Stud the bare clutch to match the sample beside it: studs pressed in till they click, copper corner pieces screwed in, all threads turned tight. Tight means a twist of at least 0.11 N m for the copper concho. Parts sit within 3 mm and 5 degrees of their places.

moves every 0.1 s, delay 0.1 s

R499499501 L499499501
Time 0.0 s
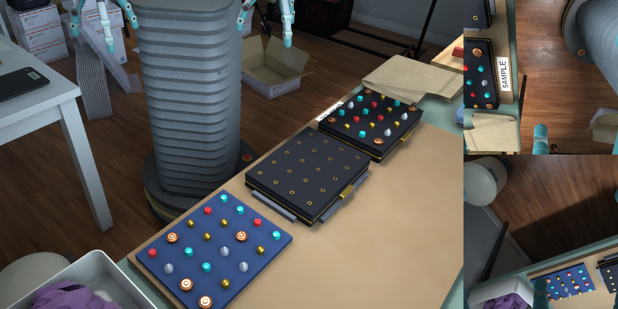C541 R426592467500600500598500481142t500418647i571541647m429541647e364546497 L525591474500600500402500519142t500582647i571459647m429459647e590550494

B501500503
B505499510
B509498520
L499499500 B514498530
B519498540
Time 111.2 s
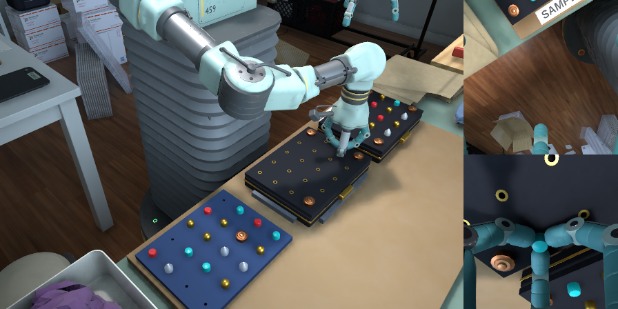C541 R569651429500600500533500594013t500485632i513506632m487507632e504590400 L589591500500600500429500430142t500582647i571459647m429459647e609549565

Rt500498500
hold
R499495500i501501500
R499492500t500504501i496499501m503499501
R499491500t500505501
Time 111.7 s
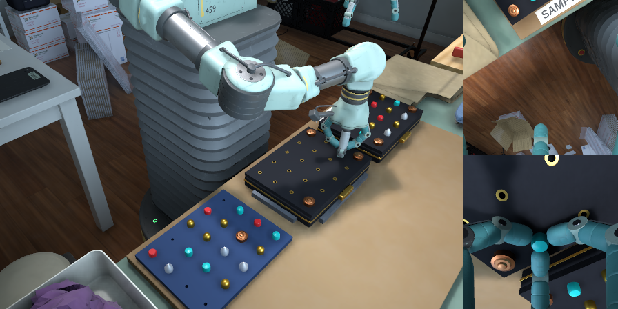C541 R569651429500600500533500594017t500483632i514507632m485508632e504589400 L589591500500600500429500430142t500582647i571459647m429459647e609549565

Rt500505500i496498500m504498500
Rt500505500i495497500m504498500
Rt500500499i499499499m504497500
Rt500504497i494497496m505497496
Rt500511490i485491486m514492487
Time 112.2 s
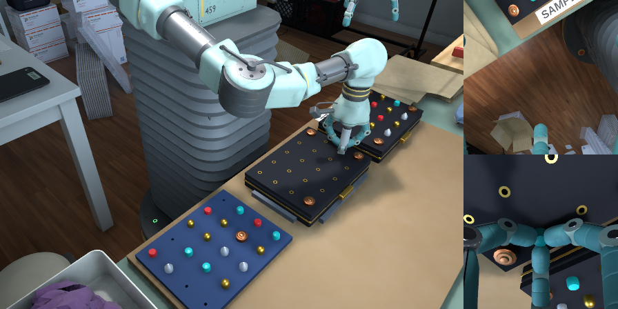C541 R569649429500600500533500594010t500487634i511506634m489506634e504588400 L589591500500600500429500430142t500582647i571459647m429459647e609549565

Rt500518486i478487478m522488478
Rt500520484i476486475m523487476
R498501501
R498504501m523486476
R497510501
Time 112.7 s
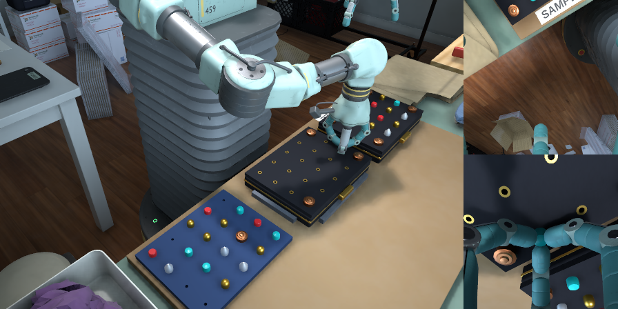C541 R569649429500600500533500594010t500487633i511507633m489507633e504588400 L589591500500600500429500430142t500582647i571459647m429459647e609549565

R496516501
R496517501
hold
hold
hold
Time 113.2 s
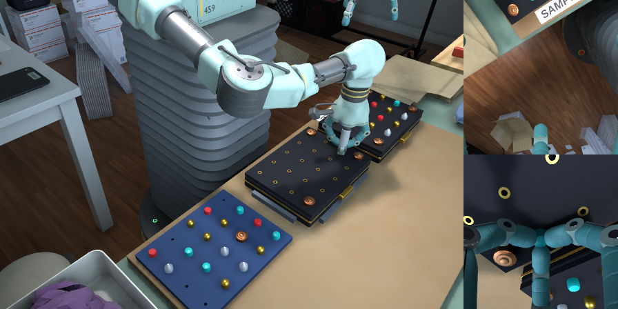C541 R569650429501600500533500594010t500487632i511507632m488507632e504589400 L589591500500600500429500430142t500582647i571459647m429459647e609549565

R497506501t500515490i480488484m519489484
R497497500t500505497i492495496m507496496
R495487496t500499500i500500501m500500501
R490480490t500498500i502501500m498501500
R479478475500505500500t500496500i503502500m497502500
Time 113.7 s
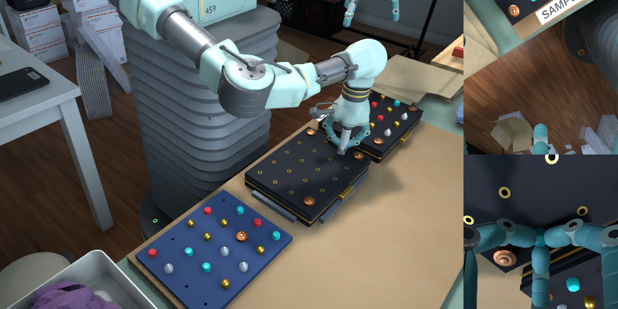C541 R568648428500600500533500594010t500487632i511507633m488507633e504587399 L590591500499600500429500430142t500582647i571459647m429459647e609549565

R468483460500509500500t500493501i507504500m494503500
R460491449500514500500t500495500
R457496444500515500500
R456498443500516500500t500499500
R456499443500516500500
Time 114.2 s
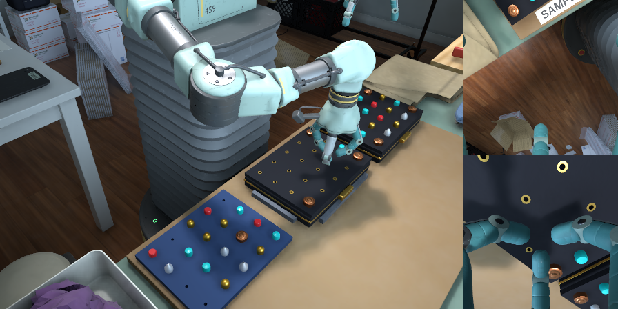C541 R554644410500600500548500588024t500480632i517510633m483510633e487585386 L589591500500600500429500430142t500582647i571459647m429459647e609549565

R456499443500516500500
R455499443500516500500
R455499443500516500500
R455499443500516500500
R456499442500516500500
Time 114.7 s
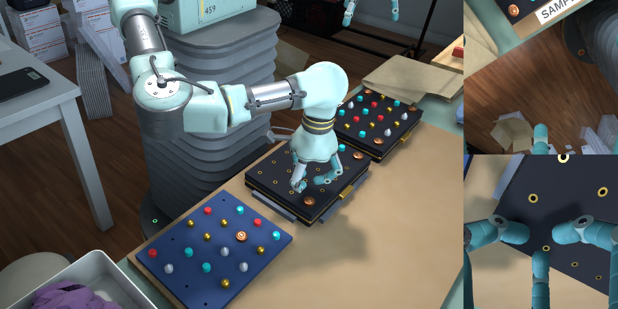C541 R536644389501600500566499575025t500480633i517511633m482510633e466584378 L589591500500600500429500430142t500582647i571459647m429459647e609549565

R456499443500516500500
R458499446500516500500
R461500450500516500500
R466503456500516500500
R471507463499516500500
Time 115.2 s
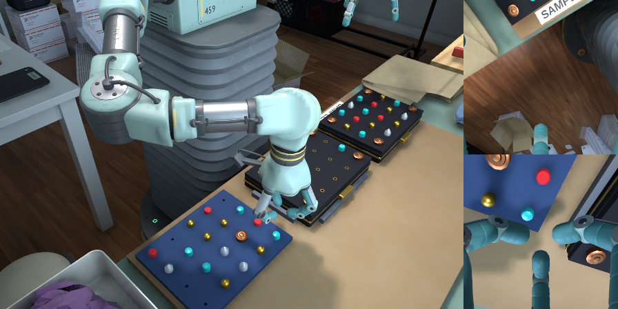C541 R520644368501600501581499559025t500480633i517511633m482510633e449583375 L589591500500600500429500430142t500582647i571459647m429459647e609549565

R476512471499516501500
R482515478499516501500
R487515485500516500500
R491514490500515500500
R495509495500511500500
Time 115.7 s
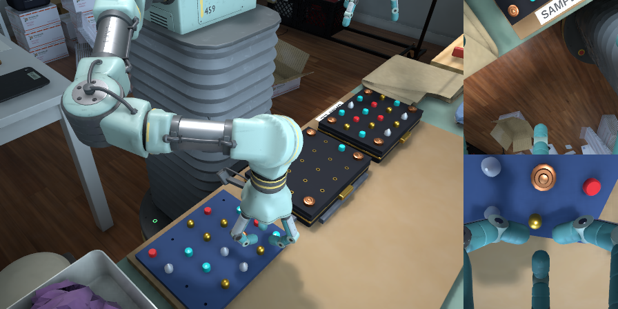C541 R513650359500600500591500541025t500480633i517511633m482510633e444586375 L589591500500600500429500430142t500582647i571459647m429459647e609549565

hold
hold
hold
hold
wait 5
R500507501
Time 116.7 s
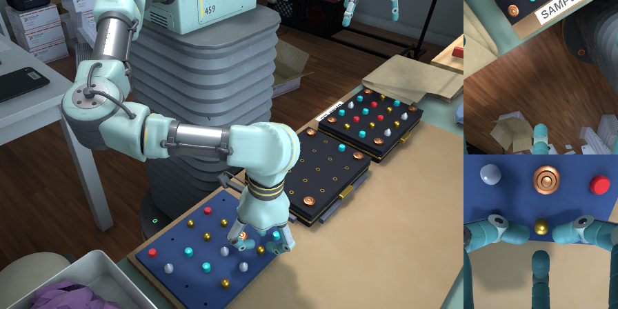C541 R512651359500600500593500536025t500480633i517511633m482510633e444587376 L589591500500600500429500430142t500582647i571459647m429459647e609549565

R500514501
R499518501
R499516501
R499512500
R499508501t500505500i496497500m504498500
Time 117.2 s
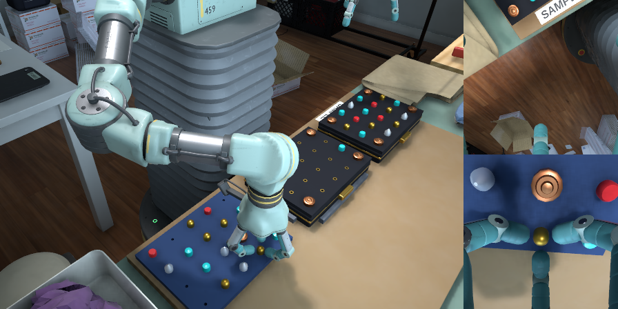C541 R512657359500600500593500536025t500480633i517511633m482510633e445590377 L589591500500600500429500430142t500582647i571459647m429459647e609549565

R499505501m505497500
R500503501t500505500i496497500
Rt500504500i495497500m505497500
R499501501t500504500i495497500m505497500
R499501501t500501500m502499500
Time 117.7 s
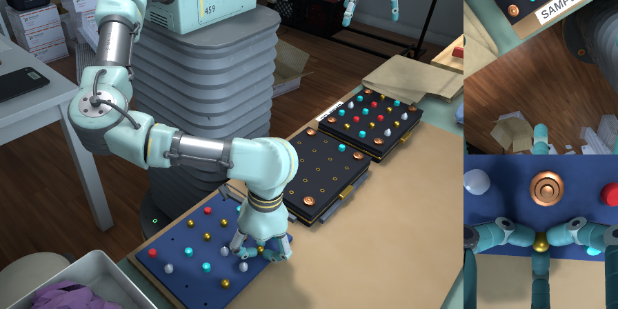C541 R513659359500600500593500536012t500486633i512507633m488507633e445591377 L589591500500600500429500430142t500582647i571459647m429459647e609549565

Rt500501499i498499498m502499498
Rt500503497i495498496m505497496
Rt500505496i493496494m508496494
hold
Ri494497496m507497496
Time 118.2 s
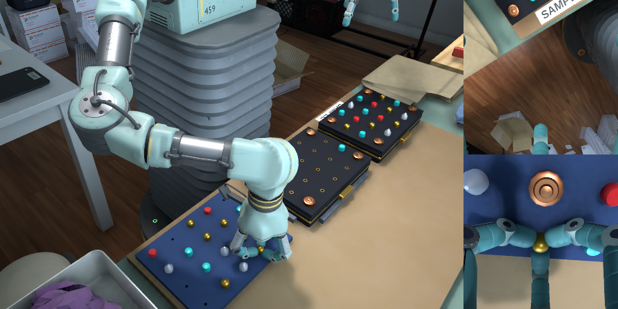C541 R513659359500600500593500536010t500487632i511506632m488506632e445591377 L589591500500600500429500430142t500582647i571459647m429459647e609549565

hold
R498498500
R498495500
R498490500
R499484501
R500475502
R502467506
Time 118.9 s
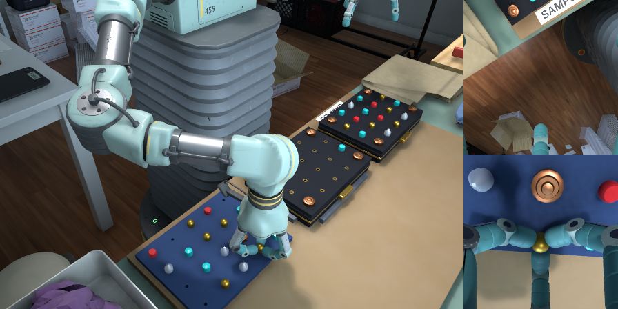C541 R513655359500600500593500536010t500487632i512506632m488506632e444589376 L589591500500600500429500430142t500582647i571459647m429459647e609549565

R509462518500498500500
R518462533500495500500
R526472548500493500500
R532483558500492500500
R534493563500492500500
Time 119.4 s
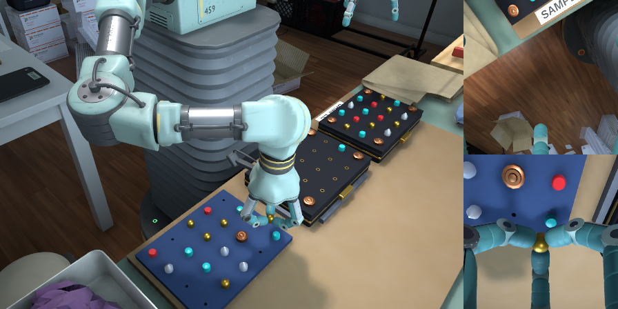C541 R520643371500600500591500541010t500487632i511506632m488506632e450584375 L589591500500600500429500430142t500582647i571459647m429459647e609549565

R536497565500492500500
R536498566500492500500
R536498566500492500500
R535499566501492500500
R536499566501492499500
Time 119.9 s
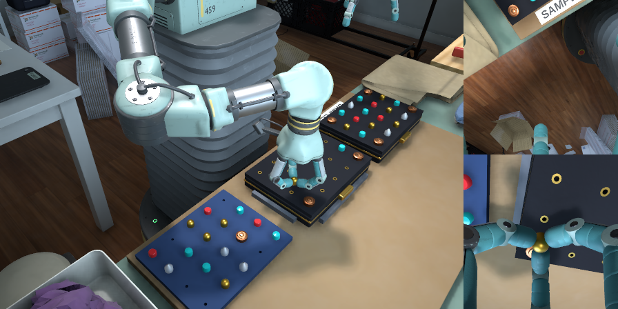C541 R535643396500600500586500551010t500487632i511506632m488506632e467587379 L589591500500600500429500430142t500582647i571459647m429459647e609549565

R536499566501492499500
R535499565500492499500
R533499562500492500500
R530499557500492500500
R527499551500492500500
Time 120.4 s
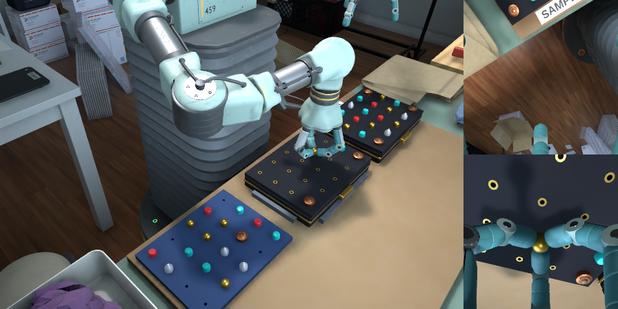C541 R550643420500600500580500560010t500487632i511506632m488506632e488589388 L589591500500600500429500430142t500582647i571459647m429459647e609549565

R524499545500492499500e538495525
R520500537500492499500e532494522
R516501531500492499500e526494519
R512502524500492500500
R508503518501493500500
